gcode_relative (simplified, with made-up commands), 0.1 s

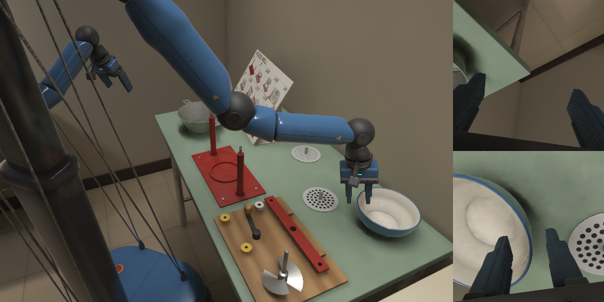R 250 -755 87, 2 -21 -98, -10 97 -21, 40. L 400 176 242, 38 -3 -92, 6 100 0, 94. Base. Camera -483 -642 721, 75 31 -58, 37 -93 -2

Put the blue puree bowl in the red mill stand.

T1 G91 G1 X0.0 Y-2.3 Z-7.3
